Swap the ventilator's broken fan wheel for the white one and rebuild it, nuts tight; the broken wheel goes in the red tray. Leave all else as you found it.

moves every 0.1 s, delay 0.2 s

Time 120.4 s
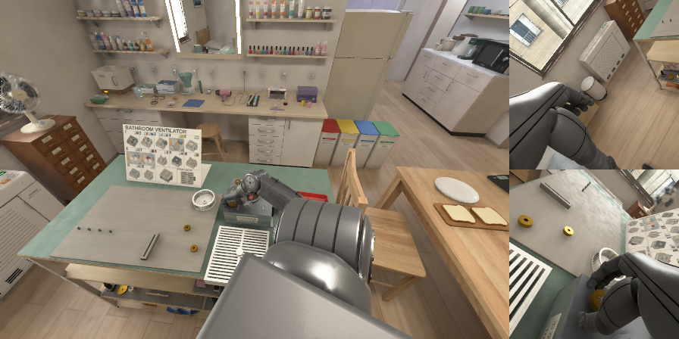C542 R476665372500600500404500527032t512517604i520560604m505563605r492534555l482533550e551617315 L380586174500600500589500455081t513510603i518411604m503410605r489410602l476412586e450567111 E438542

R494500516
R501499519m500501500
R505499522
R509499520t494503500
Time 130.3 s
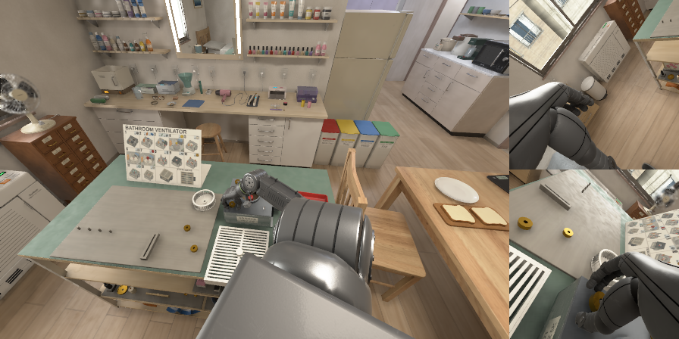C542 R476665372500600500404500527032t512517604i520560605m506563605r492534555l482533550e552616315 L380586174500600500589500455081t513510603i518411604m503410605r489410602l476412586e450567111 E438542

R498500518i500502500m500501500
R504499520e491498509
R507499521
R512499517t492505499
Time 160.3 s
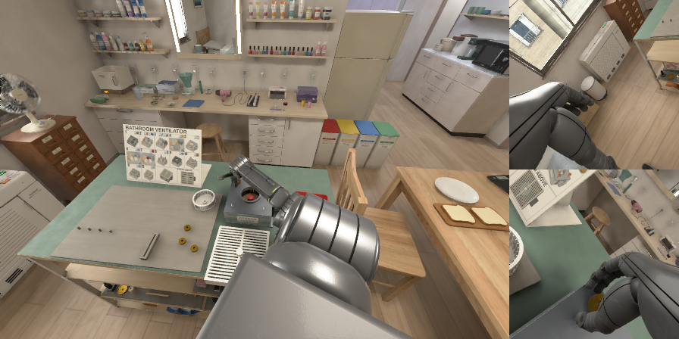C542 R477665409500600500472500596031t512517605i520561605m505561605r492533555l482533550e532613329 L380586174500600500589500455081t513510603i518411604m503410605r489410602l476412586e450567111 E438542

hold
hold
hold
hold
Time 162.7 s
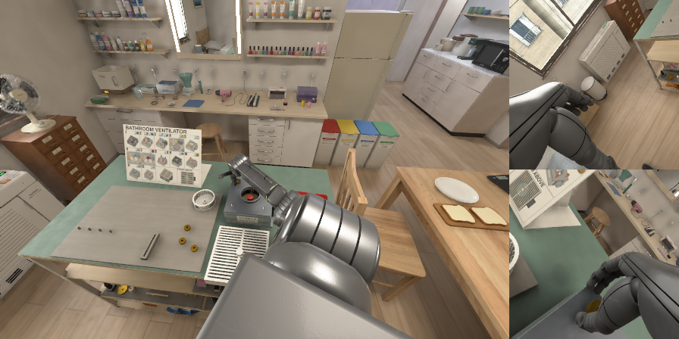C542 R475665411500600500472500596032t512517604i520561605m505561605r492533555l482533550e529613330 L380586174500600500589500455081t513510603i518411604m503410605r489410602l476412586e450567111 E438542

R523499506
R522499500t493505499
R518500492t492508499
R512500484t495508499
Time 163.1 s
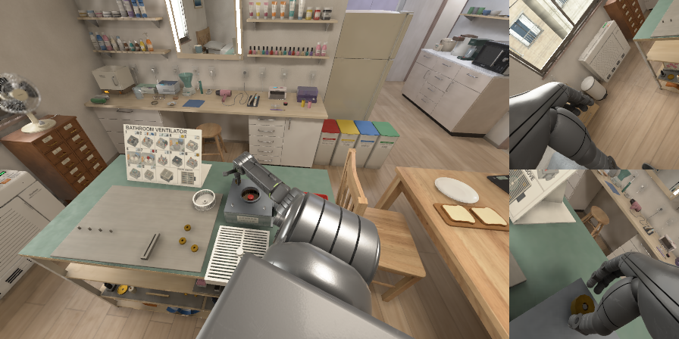C542 R481665414500600500472500596039t517510605i520562605m505562605r492533555l482533550e531612331 L381587174500600500589500455081t513510603i518411604m503410605r489410602l476412586e450567112 E438542

R507500480t500502500
R496499483t502499500
R486499488
R478499490
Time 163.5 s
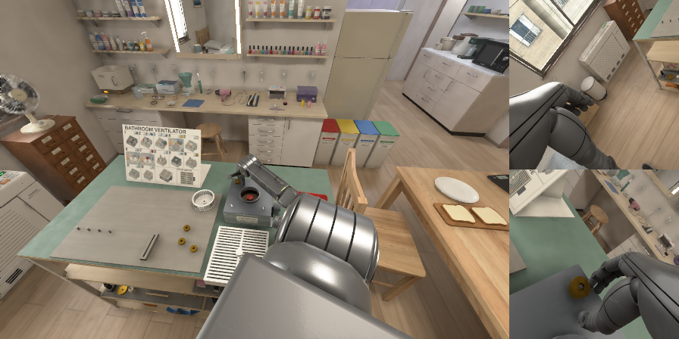C542 R484665408500600500472500596032t511518604i520564605m505562605r492533555l482533550e537613327 L380586174500600500589500455081t513510603i518411604m503410605r489410602l476412586e449567111 E438542

R475500491i501494500
R479500498i501492500
R485499506i500494500m501495500
R492498515i500499500m500493500
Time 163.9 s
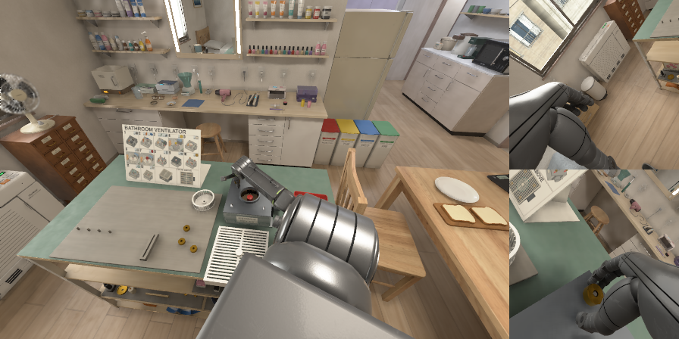C542 R477665406500600500472500596035t512517604i520562605m505567606r492533555l482533550e533615326 L380586174500600500589500455081t513510603i518411604m503410605r489410602l476412586e449567111 E438542

R498498520i500501500m500497500
R506499517i500502500
R514500511m500501500
R520499508
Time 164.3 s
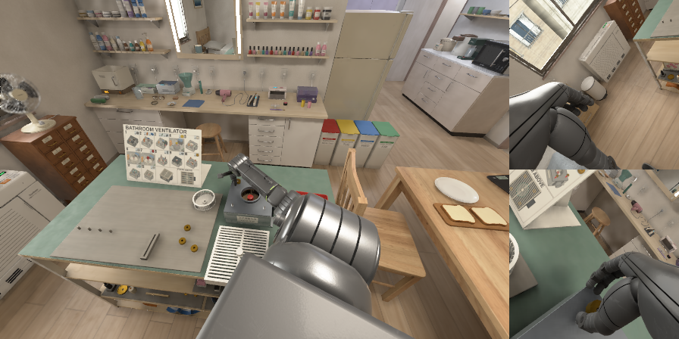C542 R476665412500600500472500596032t513516604i520561605m505561606r492533555l482533550e528612330 L380586174500600500589500455081t513510603i518411604m503410605r489410602l476412586e450567111 E438542

R523499506
R522499500t493504500
R518500492t492508500
R512501484t495508500e521503491
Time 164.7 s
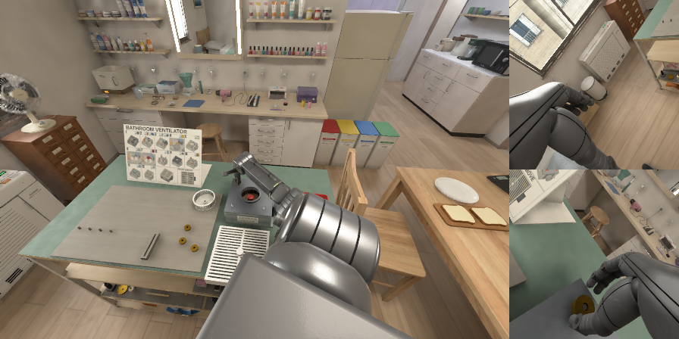C542 R481665414500600500472500596039t517510605i520562605m505562606r492533555l482533550e531612331 L381587174500600500589500455081t513510603i518411604m503410605r489410602l476412586e450567112 E438542

R507500481t500502500
R497499483t502499500
R486499487
R478500490
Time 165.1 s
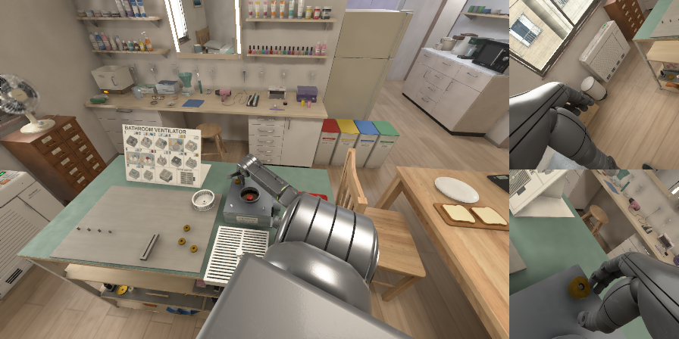C542 R484665408500600500472500596032t511518605i520564606m505562606r492533555l482533550e538613327 L380586174500600500589500455081t513510603i518411604m503410605r489410602l476412586e449567111 E438542

R475500491i501494500
R479499498i500492499
R487499506i500495499m500495499
R502499510i500499500m500494499
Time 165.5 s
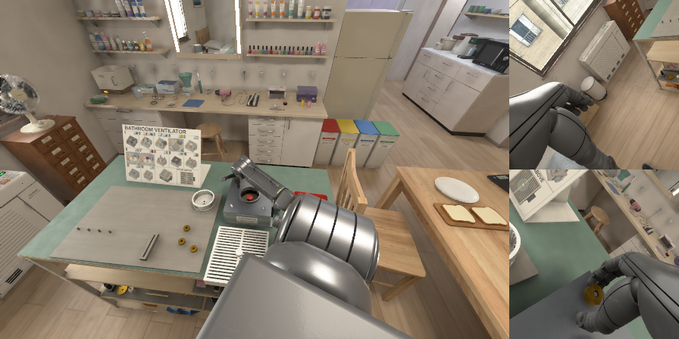C542 R478665406500600500472500596036t512517605i520563606m505568606r492533555l482533550e535614327 L380586174500600500589500455081t513510603i518411604m503410605r489410602l476412586e449567111 E438542

R513499510i500501500m500497499
R514499507m500499500
R510499504i500501500m500501500
hold
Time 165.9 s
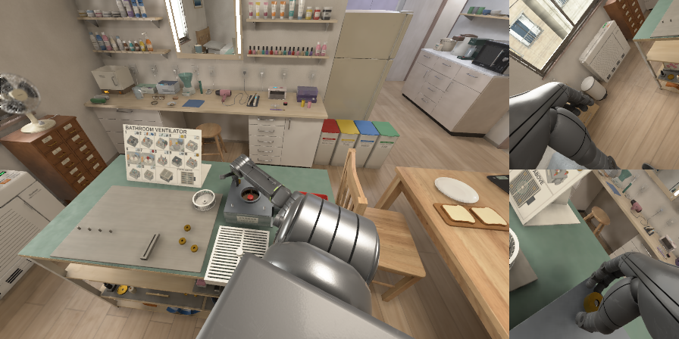C542 R478665409500600500472500596032t512517605i520561605m505561605r492533555l482533550e532613329 L380586174500600500589500454081t513510603i518411604m503410605r489410602l476412586e450567111 E438542

hold
hold
hold
R496500504
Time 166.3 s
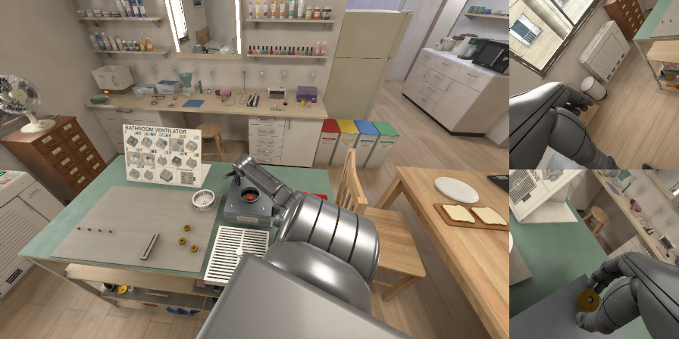C542 R479665410500600500472500596033t512517605i520562605m505562605r492533555l482533550e533613329 L380586174500600500589500455081t513510603i518411604m503410605r489410602l476412586e450567111 E438542

R493500509
R501499512
R513499511
R519499502
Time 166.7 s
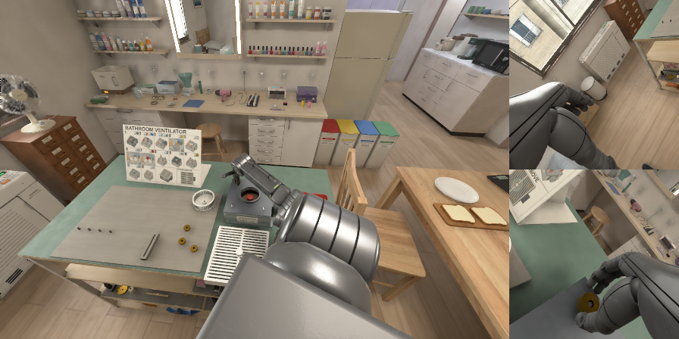C542 R478665411500600500472500596035t512515605i520562605m505562605r492533555l482533550e531612330 L380586174500600500589500455081t513510603i518411604m503410605r489410602l476412586e450567111 E438542

R518499492t500507499
R514499484t501506499
R508499480t500502500
R497500483t500499500
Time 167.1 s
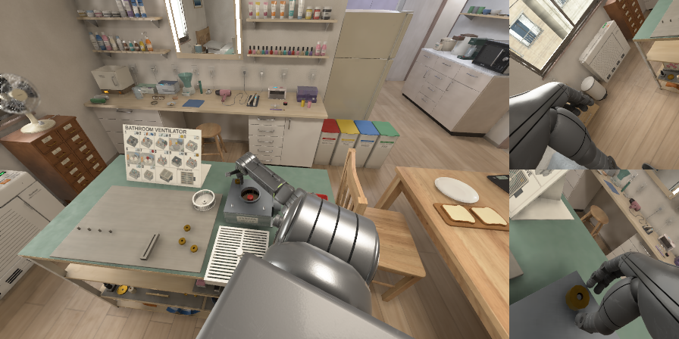C542 R483665412500600500472500596033t513517604i520562605m505562605r492533555l482533550e534611330 L380586174500600500589500455081t513510603i518411604m503410605r489410602l476412586e450567111 E438542

R486500488
R478500490
R475500491i500493499
R480500498i500492499
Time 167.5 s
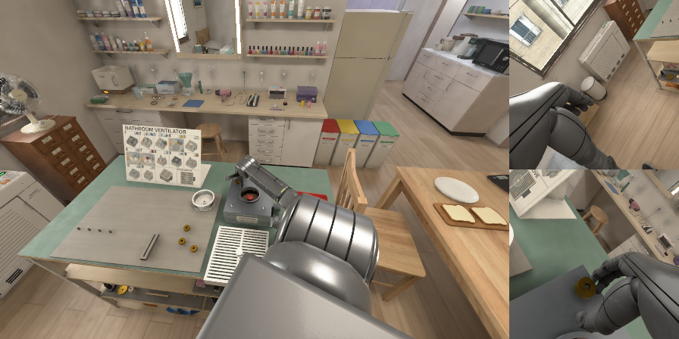C542 R481665407500600500472500596037t513517604i520568606m505564606r492533555l482533550e536614327 L380586174500600500589500455081t513510603i518411604m503410605r489410602l476412586e449567111 E438542

R486500507m501493499
R493499515i500500501m500493498
R498499520m500496499
R506499517m499500500
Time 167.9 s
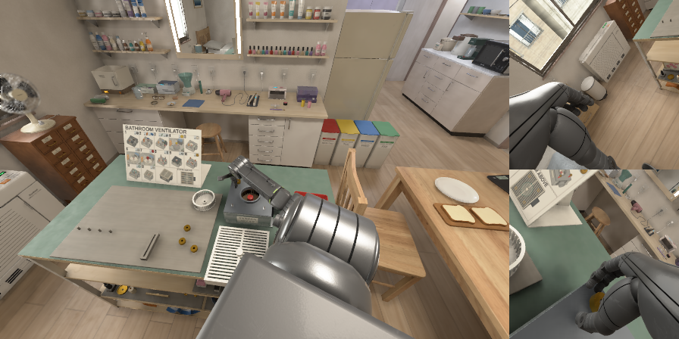C542 R476665407500600500472500596032t513516604i520560605m505563605r492533555l482533550e532614328 L380586174500600500589500455081t513510603i518411604m503410605r489410602l476412586e450567111 E438542

R514499511i500501500m500501501
R520499508
R522499506
R521499500t495506500
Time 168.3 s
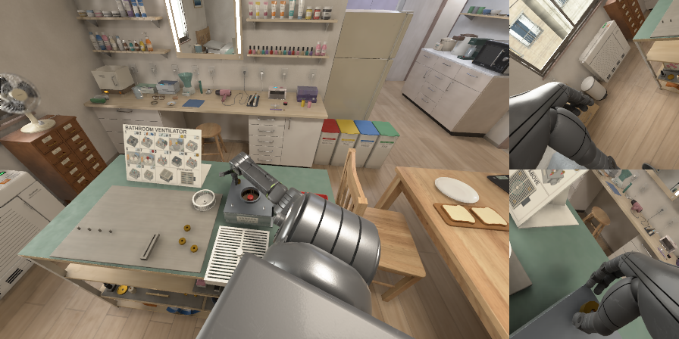C542 R478665412500600500472500596038t516511605i520562606m505562605r492533555l482533550e530612331 L380587174500600500589500455081t513510603i518411604m503410605r489410602l476412586e450567111 E438542

R516500492t497509500
R512500484t499505500
R507500480t501501500
R497499482t501499500
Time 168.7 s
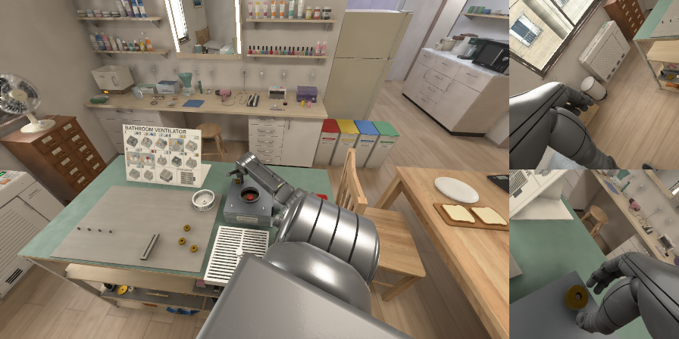C542 R483665411500600500472500596031t512518605i520562606m505562605r492533555l482533550e535612329 L380586174500600500589500455081t513510603i518411604m503410605r489410602l476412586e449567111 E438542

R486499487
R478500490i500497499
R475500491i500492499
R480500498i499491499
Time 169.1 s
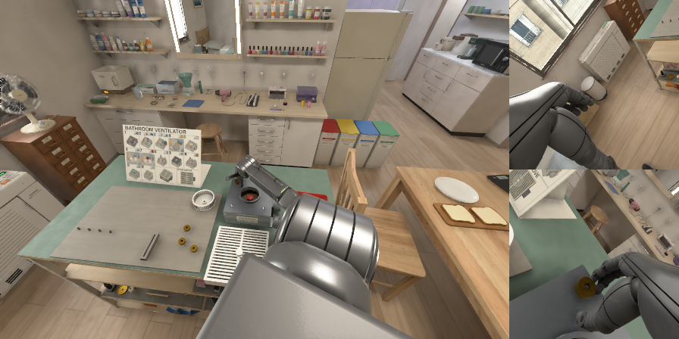C542 R482665407500600500472500596036t512517605i520569606m505562605r492533555l482533550e537613327 L380586174500600500589500455081t513510603i518411604m503410605r489410602l476412586e449567111 E438542

R488499506m500494499
R502499510i499500500m500494499
R513499511i500502500m500498499
R514500507
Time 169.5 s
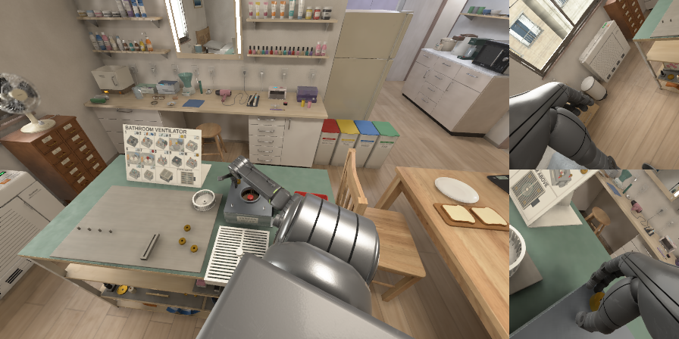C542 R476665407500600500472500596031t513517605i520560605m505562605r492533555l482533550e532614328 L380587174500600500589500455081t513510603i518411604m503410605r489410602l476412586e450567111 E438542

R510499504m500501500
hold
hold
hold
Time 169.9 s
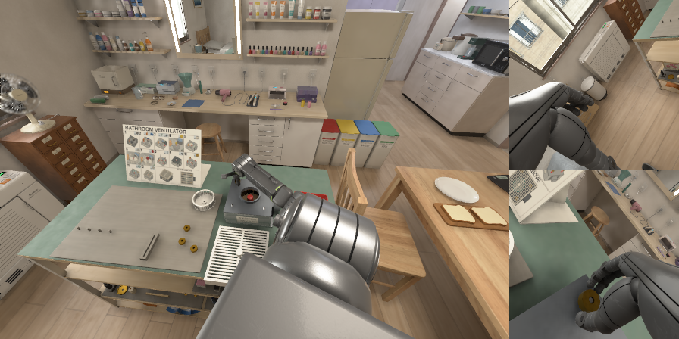C542 R479665409500600500472500596032t513517605i520562605m505561605r492533555l482533550e533613329 L380586174500600500589500455081t513510603i518411604m503410605r489410602l476412586e450567111 E438542

hold
R501500499t500505500i500496500m500495500
R501501499500499500500
Rt500505500i500496500m500495500
R501500499500498500500t500505500i500496500m500495500
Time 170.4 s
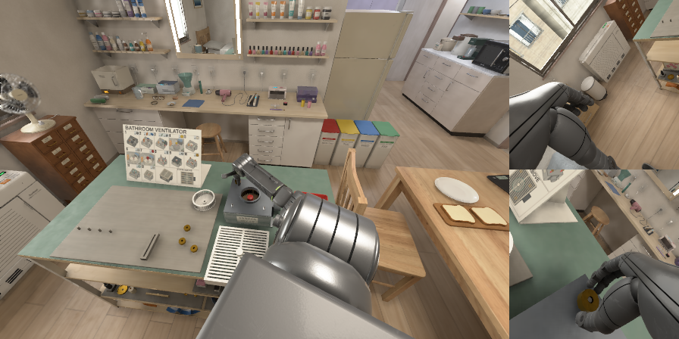C542 R479665410500600500472500596028t513519605i520560605m505559605r492533555l482533550e533613329 L380586174500600500589500455081t513510603i518411604m503410605r489410602l476412586e450567111 E438542

R501499499500498500500t500499500i500496500m500501500
R501499500500497500500t500499500i500496500m500501500
R501500500500492500500t501511497i500496499m500494498
R501500499500485500500t502522493i499491497m499489496r500500498l500500498
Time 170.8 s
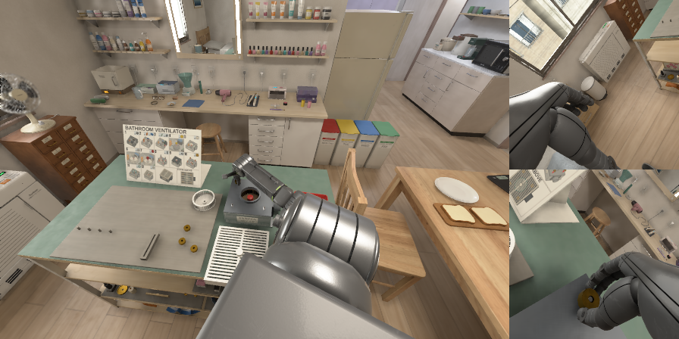C542 R479665409500600500470500595023t513521605i520557605m505557606r492533555l482533550e533613329 L380586174500600500589500455081t513510603i518411604m503410605r489410602l476412586e450567111 E438542

R501500499500470500500t501519495i499493498m500491497
R501500499500456500500t501519494i499492498m500491497r500500497
R501500500500447500500t501521493i499491497m500489496l501500498
R502499500500446501500t502523491i498489496m499487495r500500498
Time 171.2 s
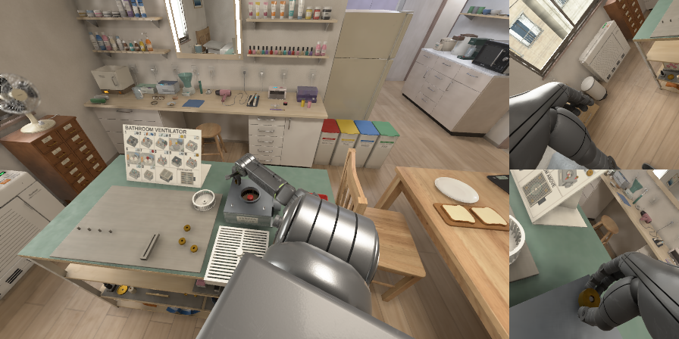C542 R479665409501600500456500590019t513524604i520555605m505556605r492533554l482533548e536611330 L380586174500600500589500455081t513510603i518411604m503410605r489410602l476412586e450567111 E438542

R501497500500460502500t503526490i498488496m499486494r500500498l501500498
R501496500501477502500t503527489i498488496m499485494r500500498l500500498
R500496500r500500498
R501495500r500500498l500500498
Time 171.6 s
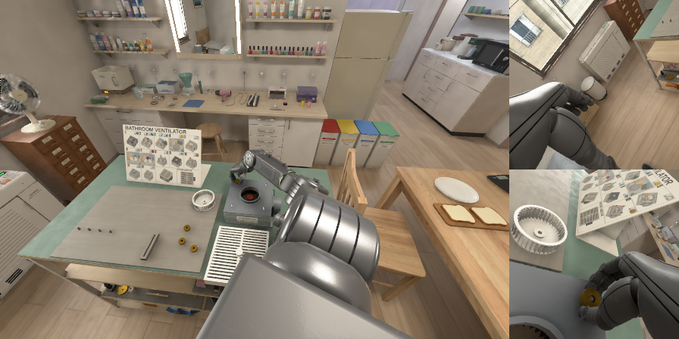C542 R479665409501600500415501552019t513524604i520555605m505556605r492533551l483533546e535604337 L380586174500600500589500455081t513510603i518411604m503410605r489410602l476412586e449567111 E438542

hold
hold
Rm501486494r500501499l500501499
hold
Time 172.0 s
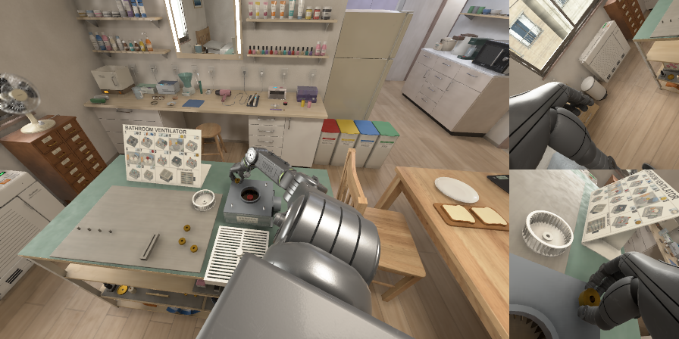C542 R479664409500600501411500545018t514524604i520555605m504556605r492533549l482533544e535603337 L380586174500600500589500455081t513510603i518411604m503410605r489410602l476412586e450567111 E438542

hold
hold
Rt501527489r499501499l500501499
R501499498
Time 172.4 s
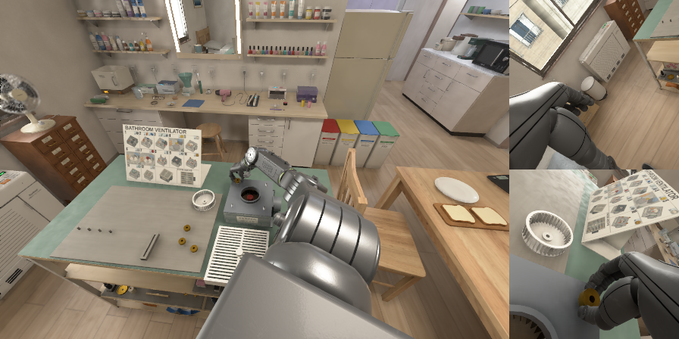C542 R479664410500600501411500545018t514524604i520555605m506556605r492534548l482534543e535603337 L380586174500600500589500455081t513510603i518411604m503410605r489410602l476412586e450567111 E438542

hold
hold
Rr500501500
R500499499
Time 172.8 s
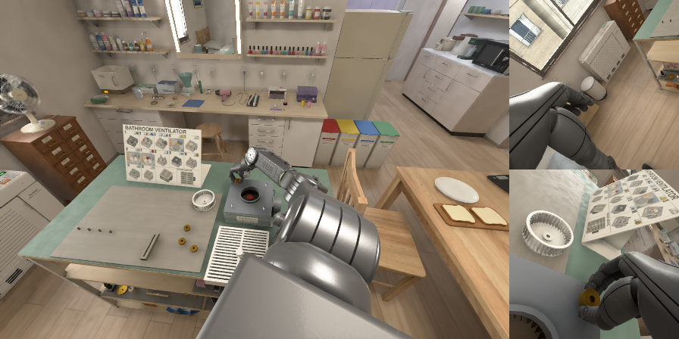C542 R480664409500600501411500545018t513524604i520555605m506556605r491535547l482535542e535603337 L380586174500600500589500455081t513510603i518411604m503410605r489410602l476412586e450567111 E438542

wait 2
R501492499
R501486499
R501479499
R500477498
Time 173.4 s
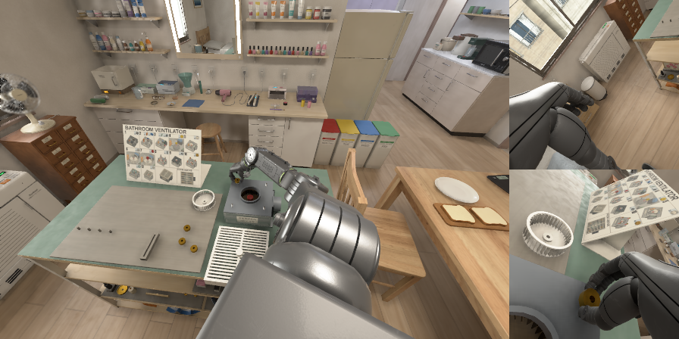C542 R479663409500600501411500545018t513524604i520555605m506556605r492536547l482535542e536603337 L380586174500600500589500455081t513510603i518411604m503410605r489410602l476412586e450567111 E438542

R495477491
R489479481500499500500
R480487468500498500500
R473495456
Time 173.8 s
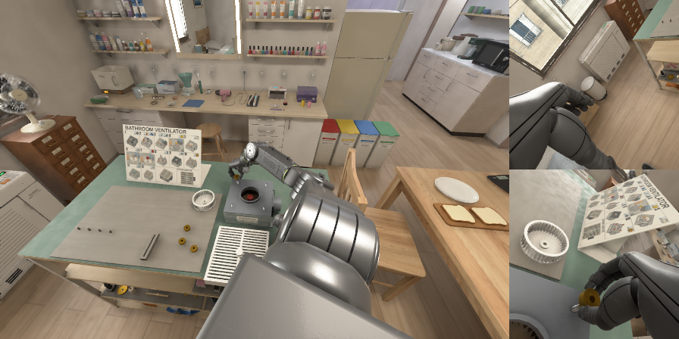C542 R479656408500600501411500545018t513524604i520555605m506556605r492536547l482535542e539601338 L380586174500600500589500455081t513510603i518411604m503410605r489410602l476412586e450567111 E438542

R467503448499498500500
R465506444499498500500
R463507442499497501500
R463508442499497501500
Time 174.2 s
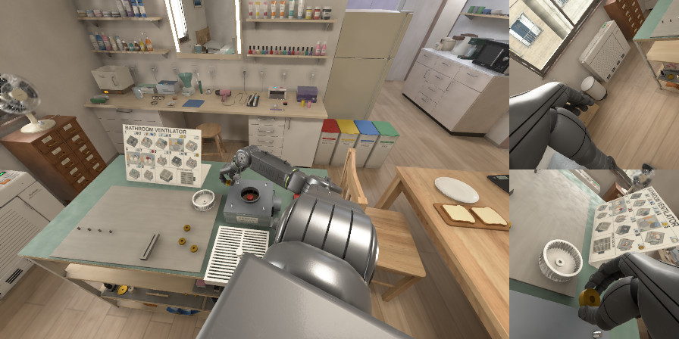C542 R470654394501600501410500544018t513524604i520555605m506556605r492536547l482535542e544602335 L380586174500600500589500455081t513510603i518411604m503410605r489410602l476412586e450567111 E438542

R464510442499497501500
R464513443500497501500
R464518444
R465521445500497500500
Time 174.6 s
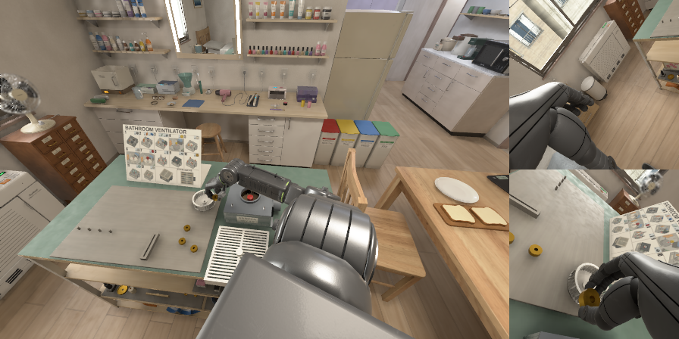C542 R458658375500600500409500541018t513524604i520555605m506556605r492536547l482535542e544608330 L380586174500600500589500455081t513510603i518411604m503410605r489410602l476412586e450567111 E438542

R465523446
R465523446499497500500
R466524446
R466524446499497501500
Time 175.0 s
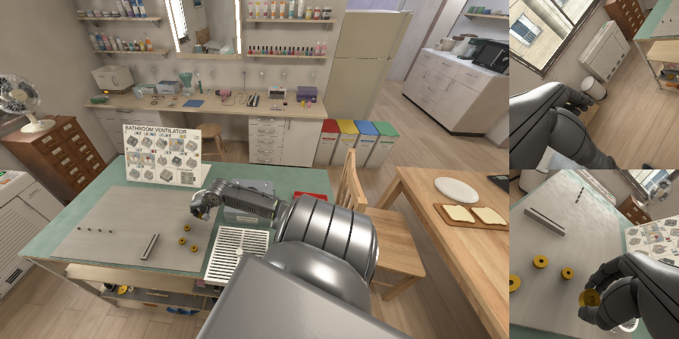C542 R445666355501600501408501538018t513524604i520555605m506556605r492536547l482535542e536618322 L380586174500600500589500455081t513510603i518411604m503410605r489410602l476412586e450567111 E438542

R466524447500497501500
R468524449
R473526458500498501500
R481528468500498500500
